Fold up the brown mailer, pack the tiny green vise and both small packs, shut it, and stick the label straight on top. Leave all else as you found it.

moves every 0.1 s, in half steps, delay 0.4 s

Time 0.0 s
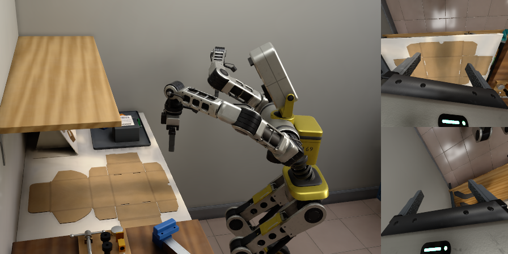C526 R547707795500600500502500400110e544663723 L496697621500600500502500400110e560655590

hold
R513498485493504498500 L513506505500500506500
R534494463482512498500 L535516514500500514500
R547490448476516498500 L552522517499500520500
R551490443473518498500e516474493 L555524520499500520500
R551492443473518498500e527460494 L553526521499500520500
R551492443475516496500e531456492 L556526521499500520500
R542494452477514497500e530462494 L546520517500500517500
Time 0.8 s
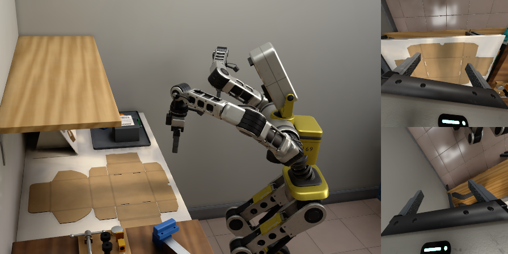C526 R552707789500600492496492400110e544662723 L501700623493600500502500400110e564654586

R529496467483510497500e524470499 L532516511500500511500
R516498482490506498500e514482500 L518510508500500506500
hold
hold
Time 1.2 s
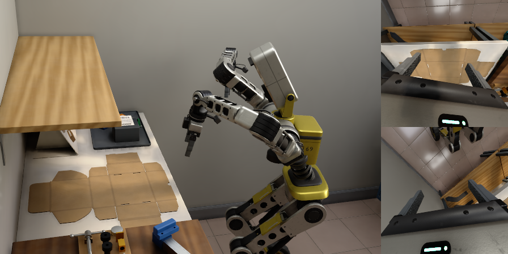C526 R562705777500596473484473405110e549655721 L513705627478598499502500400110e574653576

L500500500
hold
R503500506503500497500
R512498522515500486500
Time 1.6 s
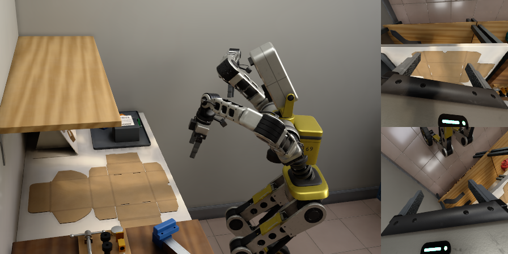C526 R565704774499594467480467408110e553651721 L516707628474596499502500400110e577653573

R520492539528500474500
R528482553539498460500
R531472559548498449500e474550472
R525462553550494448500
R517456544547492450500
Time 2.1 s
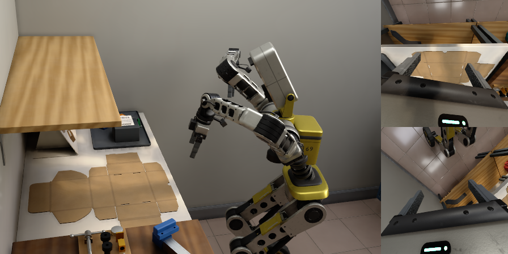C526 R567704776503596471479472406110e552652721 L516707628474597499502500400110e577653573

R510450537545490449500
R503444533545488446500e474582472
R492438524544488445500e469606482
R484438515541488445500e471626492
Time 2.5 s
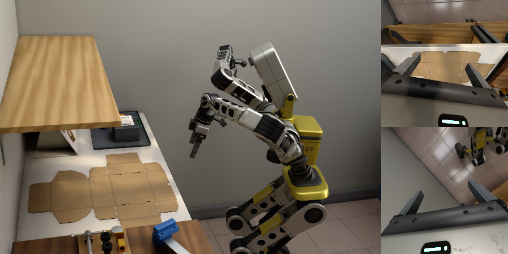C526 R573699787537593502478511403110e547662715 L516707628474597499502500400110e577653573

R476436509541486445500e479634501
R467432503541486442500e490632510
R456434495541486442500e501630516
R449436487540486443500e509628530
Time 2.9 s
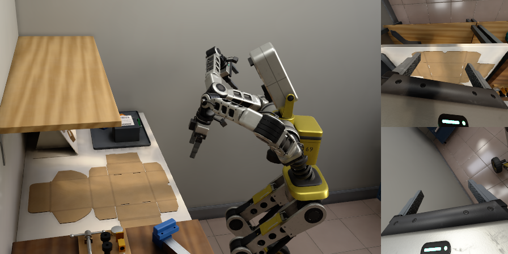C526 R574686794568566534498547412110e541680710 L516707628474597499502500400110e577653573

R445438483538488444500e517622542
R440442477540488446500e524612552
R434444468541488445500e531598545
R428446461541488445500e533580532
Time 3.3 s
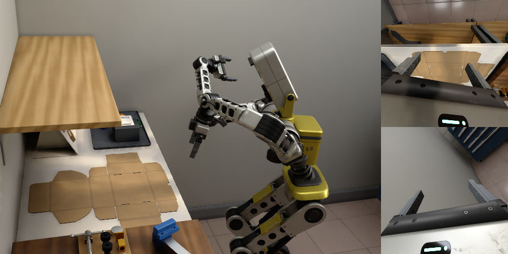C526 R568674795581525553527564428110e538708711 L516707628474597499502500400110e577653573

R423450454541488445500e532564525
R419454450543488446500
R414456441544490445500
R411460432545490446500
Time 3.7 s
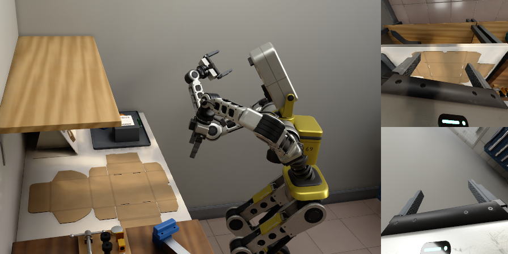C526 R553659790573469561564562454110e543731721 L516707628474597499502500400110e577653573

R414468430547490448500
R417472427545492449500
R417476421547492450500
R417482416549492450500
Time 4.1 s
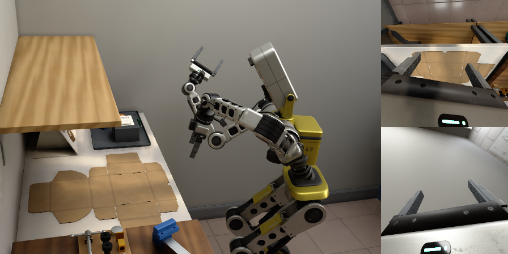C526 R538650781550431552586544475110e550744727 L516707628474597499502500400110e577653573

R422490414551494449500
R429494413552496451500
R435500413551496452500
R441506418552498453500
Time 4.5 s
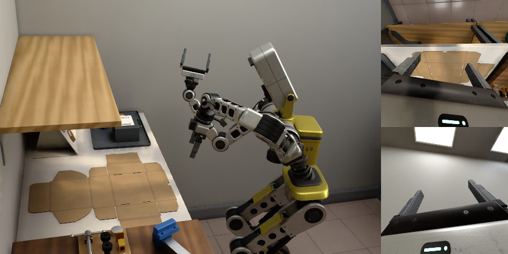C526 R519643765514404526599511490110e556751739 L516707628474597499502500400110e577653573

R451514422552498453500
R458520430552500453500
R465528434552502453500
R473534443551502455500
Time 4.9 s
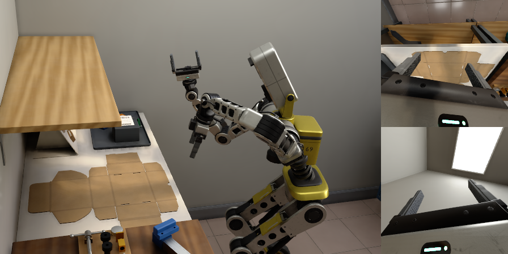C526 R502642747476404490597477492110e561749759 L516707628474597499502500400110e577653573

R483536458546504459500
R489536474539506463500e541372563
R495536483534504466500e533392538
R500542486534504466500e533406526 Le501500499
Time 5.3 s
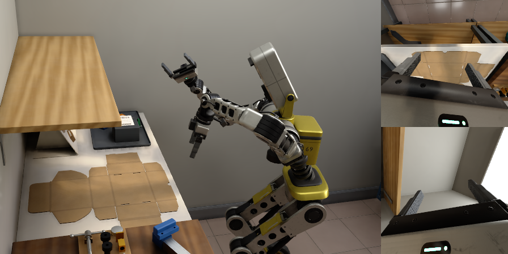C526 R490646731445428457583449478110e566731784 L516707628474597499502500400110e577653573

R505546490534506466500e526424516 Le501500499
R507552490534506463500
R513568490538504456500
R524580491544504450500
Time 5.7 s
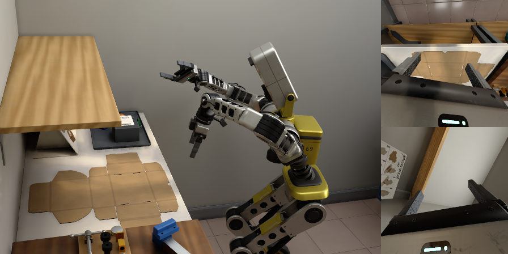C526 R486655722425468442562435456110e574705798 L516707628474597499502500400110e577653573

R536586494545504449500
R540588498547502448500
R545588501548502446500
R552586503550500445500e465464472
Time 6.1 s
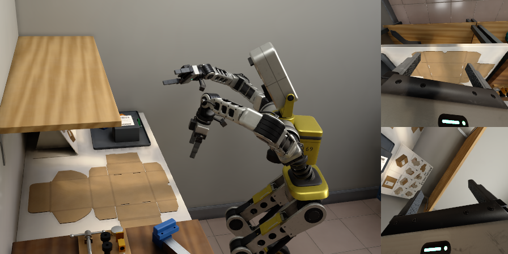C526 R487667720419506442540434436110e577693800 L516707628474597499502500400110e577653573

R556580507550500448500e465462469
R555570511549498450500
R555562514552498453500
R552552514552498456500
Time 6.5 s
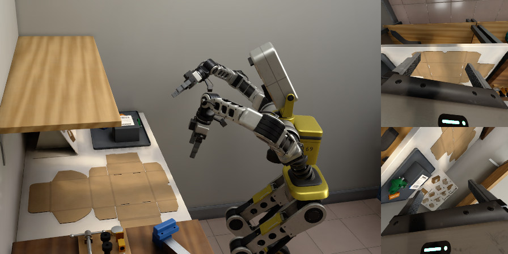C526 R494683719427549452518446418110e573687797 L516707628474597499502500400110e577653573

R539536512541498467500
R525520509525500479500
R511508506512500492500
R503502503
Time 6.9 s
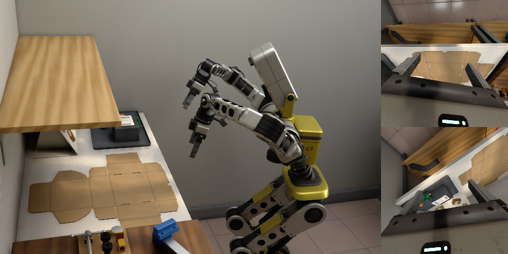C526 R508701721458588480503480402110e565680790 L516707628474597499502500400110e577653573

hold
hold
B501500501
B509500507
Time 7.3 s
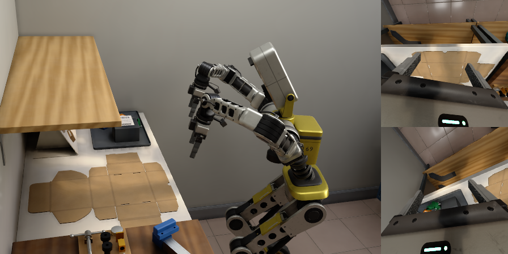C526 R514706723474596499502500400110e559677784 L516707628474597499502500400110e577653573

B523500517
B539501527
R494502497500500497500 B550502536
L499502499 B557502541
L500500497 B558502542
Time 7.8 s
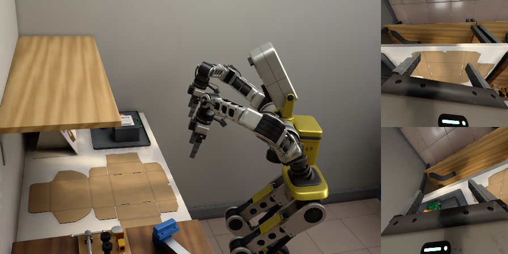C526 R513706722473596499503500400110e557677784 L516706627474597499503500400110e577653573

B555502540
B547502535
B536501526
B521500515
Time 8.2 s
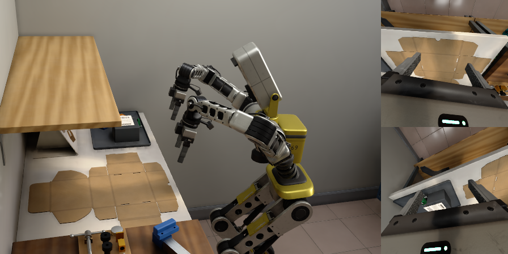C526 R489706709475597497513500401110e527677775 L501707615474597497513500401110e568653568

R503498503 L501498504 B507500508
L503498503 B499500512
B498500522
B499500524
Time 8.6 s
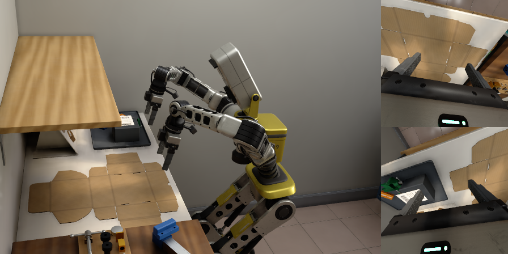C526 R465707693475597494523500403110e497677763 L487707601475597494523500403110e559653561

hold
hold
L499500501
hold
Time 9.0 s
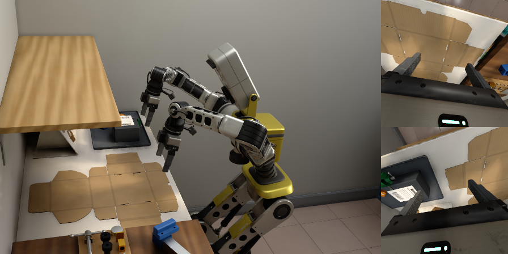C526 R463706689475597493527500404110e491677759 L489706597475597493527500404110e562653560

hold
hold
R471518478500500503479 L471516475500500503479
R440534454498500504460 L442534447498500504460
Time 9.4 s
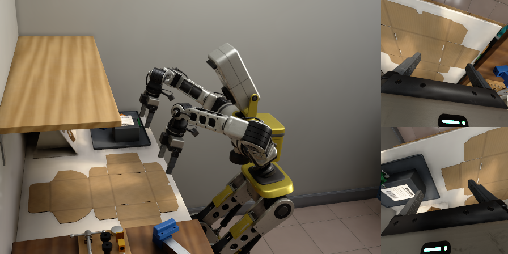C526 R463706686476597492529500404110e489677757 L491707595475597492530500404110e564653559

R427544443498500504460 L428544436498500504463
R428540444498500507460 L430540437498502507473e464538488
R431540444497500508500 L431540439497502508500e465540489
R429542443497500508460 L431542436498500507480e463534496
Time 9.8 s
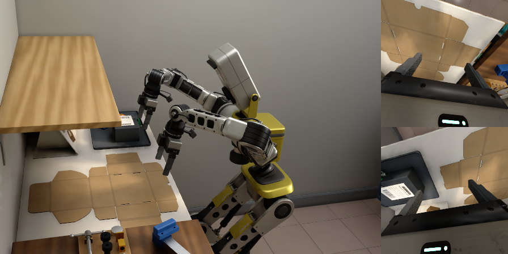C526 R460707684474596492529500404110e488677755 L488707593474596492530500404105e563654559

R429542446498502507460 L430540437497500506500
R429540446498502507460 L430538437497500506481
R428542444497500506479e488518437 L430540440497502508500
R429544448497500506487e489518433 L429544443498502507494
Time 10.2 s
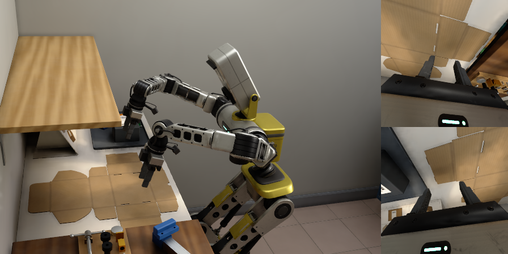C526 R443718671470595491529500404056e482681744 L471718578470595491529500404033e555662557

R433552456498500507500e493524440 L432554451498500504500
R439562467 L437560463498500504500
R452552479 L452552479
R471536489499500501500 L469536491
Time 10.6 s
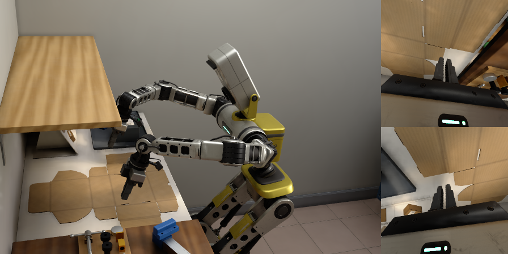C526 R427727660467594490528500404000e478685731 L456727565466594490528500404000e546669558

R487516495 L484516498
R496506498 L494506500
L500500500
hold
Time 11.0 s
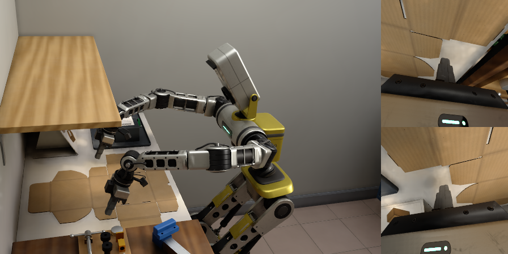C526 R416738654465593490528500404000e477690719 L444738558465593490528500404000e536678562

R500502500 L500502500
R500516500 L499516499
R500532497 L499532499
R500532497 L499532499
R500520497 L500520500
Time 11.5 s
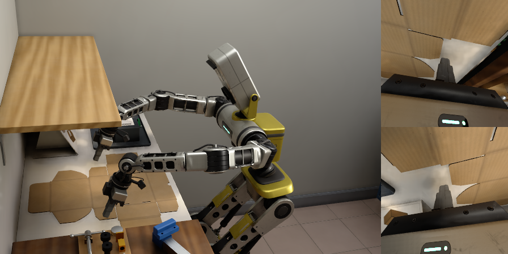C526 R415740653464593490528500404000e477692717 L443740558464593489528500404000e534680563

R502508496 L500508503
R502502493 L498504510
L495504515
L492502521e491492511
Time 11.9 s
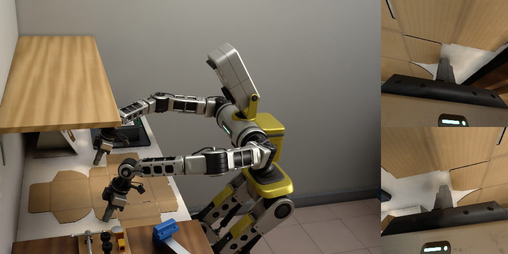C526 R415745653464593490528500404000e477695717 L442745558464593489528500404000e533682562

R499500501 L492500521
R498498507 L494498520
R497494508 L495494515
R497490508497500500500 L495492515
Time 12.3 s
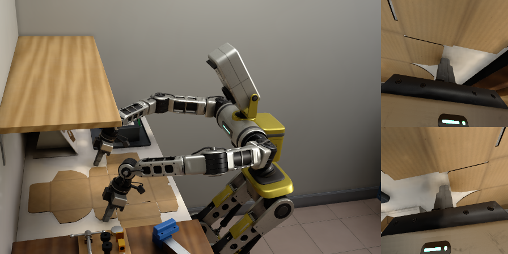C526 R415745652464593490528500404000e477695716 L442745559464593489529500404000e533682563

R499488501489500497500 L495488510510500505500
R500486497480500494500 L496486507521500508500
R503482492472500491500 L497482508531500509500
R506478489465498489500 L497478511535502511500
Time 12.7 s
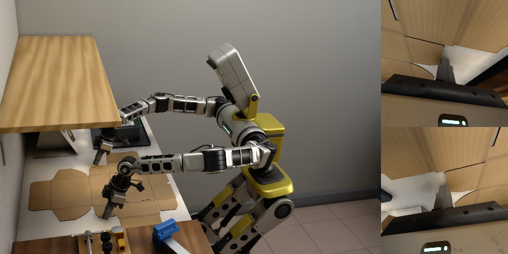C526 R414745654464593490528500404000e477695717 L441745562464593489529500404000e532681564

R506480483461498488500e502512540 L495478515538502511500e510512485
R508480479461500488500 L494480520539500512500e515520483
R509482475461500488500 L492482527538500514500
R512484469461498488500 L491486531536502512500
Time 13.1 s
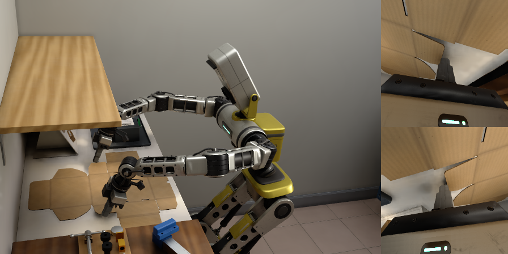C526 R414742654468592476527484405000e477696723 L441742563460592504528516406000e534683562

R512486466468498489500 L488484534532502511500
R506482472476500492500 L491482528527500508500
R509482469486500497500 L492482529
R511484468 L491484531
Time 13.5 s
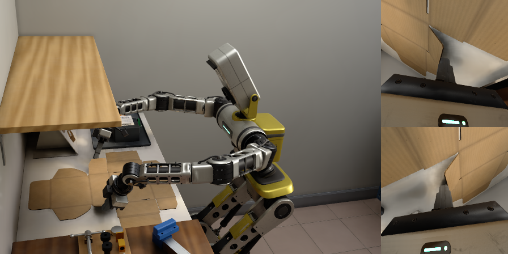C526 R415737651475583451525456414000e477699730 L440737567452583528526544414000e538687557

R511486465 L488484536
R511490465 L488490536
R512496464503500500500 L488498536497500500500
R511502462508500503500 L488504536493500498500
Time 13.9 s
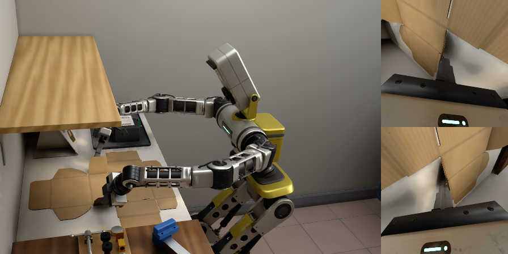C526 R417734644479576439523443421000e477702731 L438734573449576540523557421000e538690557

R511512462515500505500 L488514536485500495500e480478522
R509522466522500506500 L491524534476500492500
R506532478528500509500e504480449 L494532525472500491500
R505538487531500509500 L495538515471500489500
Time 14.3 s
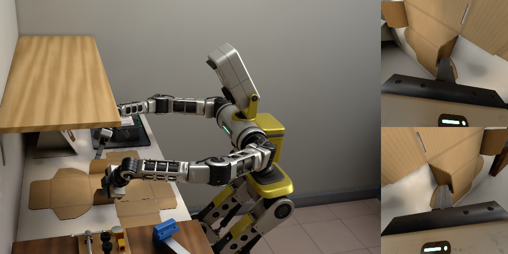C526 R419732637479577439523444421000e477701726 L436732580449577539523556421000e536689559

R503534492528500509500 L497534508472500491500
R503528492522500506500 L497528506476500492500
R500522494513500505500 L498522504
R500520497 L499518501496500498500
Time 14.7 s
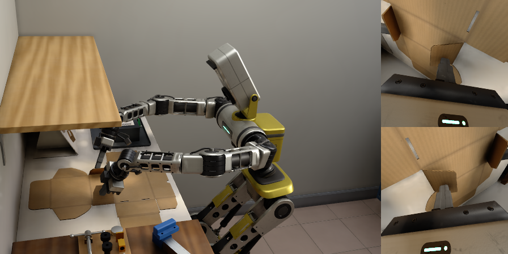C526 R421737630474585454526461412000e477698715 L434737587454585525526540412000e531684564

R500512500 L500514500
R500502503 L501504499
R500486506496500498500 L503486494506500500500
R497468511494500497500 L503468489507500502500
